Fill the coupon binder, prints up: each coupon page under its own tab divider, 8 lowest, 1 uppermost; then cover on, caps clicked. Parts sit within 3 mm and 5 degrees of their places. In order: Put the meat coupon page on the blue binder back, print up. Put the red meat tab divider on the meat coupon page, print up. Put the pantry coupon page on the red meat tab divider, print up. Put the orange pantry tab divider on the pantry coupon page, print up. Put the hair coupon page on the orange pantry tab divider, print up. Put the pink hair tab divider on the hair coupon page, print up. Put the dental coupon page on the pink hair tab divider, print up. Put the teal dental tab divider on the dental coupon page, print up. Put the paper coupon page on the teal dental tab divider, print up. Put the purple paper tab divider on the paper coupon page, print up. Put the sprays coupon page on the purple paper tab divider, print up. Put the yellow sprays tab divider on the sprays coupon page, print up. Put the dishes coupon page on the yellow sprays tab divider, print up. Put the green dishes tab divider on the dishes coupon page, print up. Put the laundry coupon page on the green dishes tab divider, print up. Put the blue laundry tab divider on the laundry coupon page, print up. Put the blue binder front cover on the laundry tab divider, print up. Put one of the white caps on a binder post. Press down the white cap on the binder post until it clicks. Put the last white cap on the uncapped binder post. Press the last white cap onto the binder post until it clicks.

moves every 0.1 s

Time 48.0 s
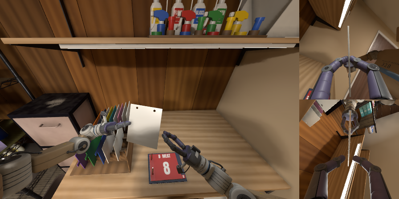C532 R518588320423460550473449418017t500483646i500516647e619595258 L478585335593464491472449419000t500507645i500493645e400585283 E498532

R482489510500500499500t500504500i500495500
R484491508t500504500i500495500
R490494505i500495500
R496496502t500504501i500495500
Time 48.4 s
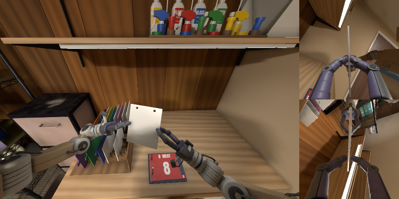C532 R512585324422461549473450418008t500487646i500511647e615597262 L478585335593463491472449419000t500507645i500493645e401585282 E498532

Rt500504501i500495500
R500499498t500504500i500495500
Rt500506500i500495500
Rt500506498i500493497
Rt500516492i500477487
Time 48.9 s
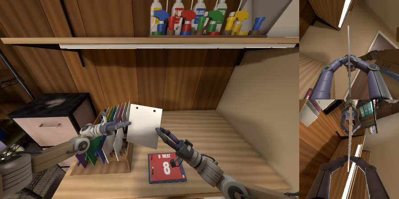C532 R512585324422461550473450418000t500491646i500507647e615597263 L478585335593463491472449419000t500507645i500493646e400585283 E498532

Rt500525484i500464474 Lt500481489i500530481
Rt500527482i500461470 Lt500493497i500511495
Rt500527482i500460470 Lt500501500i500499500
Rt500527483 Lt500503500i500497500
Lt500504500i500497500
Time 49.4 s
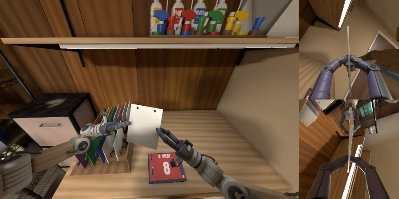C532 R512585324422461549473450418000t500493645i500506646e615597263 L478585335593463491472449419002t500509645i500491646e400585283 E498532

hold
Lt500501500
hold
hold
hold
